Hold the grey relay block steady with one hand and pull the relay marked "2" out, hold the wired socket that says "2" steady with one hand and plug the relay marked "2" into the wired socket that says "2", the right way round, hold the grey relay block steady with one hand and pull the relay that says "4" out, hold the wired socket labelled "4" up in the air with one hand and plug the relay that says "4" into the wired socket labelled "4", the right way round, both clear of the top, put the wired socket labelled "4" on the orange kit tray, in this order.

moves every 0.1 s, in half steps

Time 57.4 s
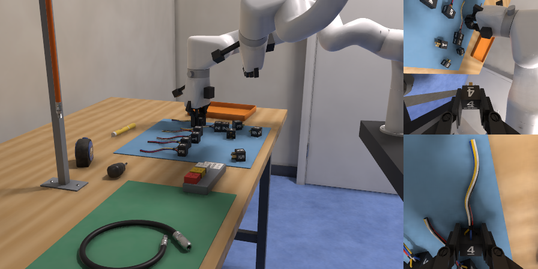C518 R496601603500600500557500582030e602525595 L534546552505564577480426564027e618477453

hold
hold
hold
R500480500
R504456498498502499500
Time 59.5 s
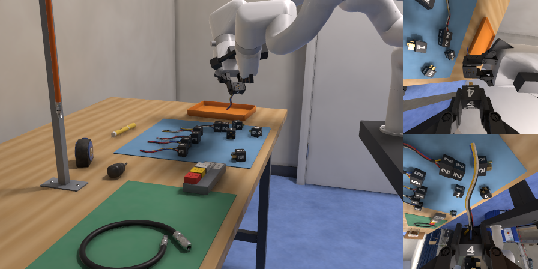C518 R528568586520577439595501532029e616496600 L533554573504565576481426564027e607486463

R512492491 L497508508
R504498498497502498500 L498508506
L499506504
L499500502
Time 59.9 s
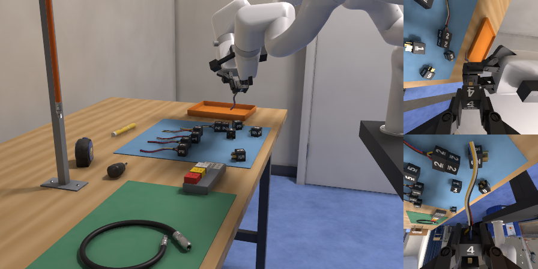C518 R530567585520574436596500529029e617495600 L533556575504565576481426564027e606487463

hold
hold
L501506506
L501512508500500497500
L500512510
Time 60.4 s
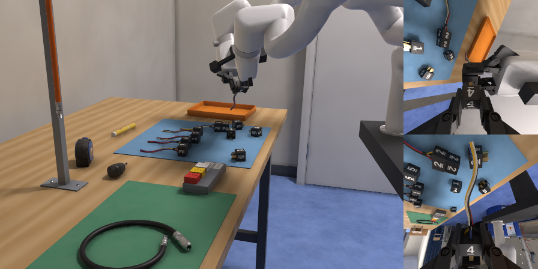C518 R530567585520574436596500530029e617495600 L533557576505565576480426564027e605487464

L498508506
L498502506
L501504506
R500500500501502498500 L499504504497498500500
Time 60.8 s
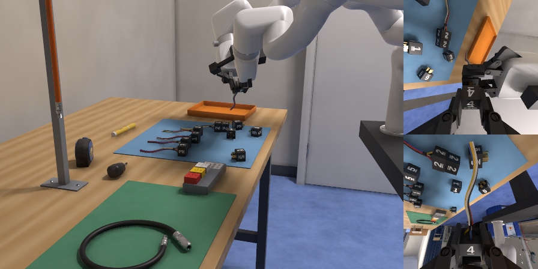C518 R530567585520574436596500529029e617495600 L532558577505565576480426564027e604488465

L498504503
R501498498499498502500 L499504504500502500500
R499498494495496504500 L499506502504504498500
R500496493499498502500 L500506503501500498500
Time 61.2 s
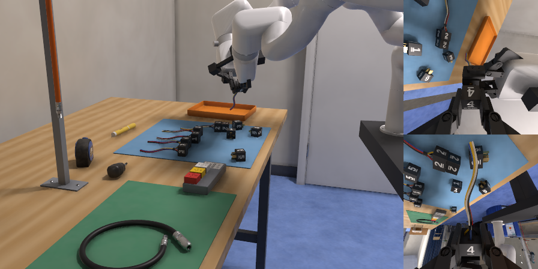C518 R530567585520574435595501530029e617495601 L532559577506565576480426564027e604489465

R502494491502502497500 L505506504496496502500
R503490490501502498500 L506506505496496502500
R501488486496498502500 L502508504501502498500
R499492484496496502500
